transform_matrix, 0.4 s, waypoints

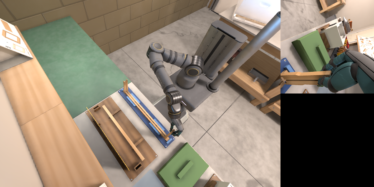R 413 197 160, 38 4 -92, -1 100 4, 3, tips 13 30 104, 20 45 106, 5 46 105. Base. Camera 700 190 892, -36 -35 -87, -77 63 6
matrix: -0.925 -0.012 0.379 0.413 0.003 0.999 0.038 0.197 -0.379 0.036 -0.925 0.160; gripper: 0.003; thumb: 0.013 0.030 0.104; index: 0.020 0.045 0.106; middle: 0.005 0.046 0.105
base: 0.000 0.000 0.000

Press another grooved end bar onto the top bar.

matrix: -0.926 -0.010 0.378 0.413 0.004 0.999 0.036 0.198 -0.378 0.035 -0.925 0.148; gripper: 0.000; thumb: 0.021 0.073 0.073; index: 0.014 0.020 0.090; middle: 0.003 0.025 0.090
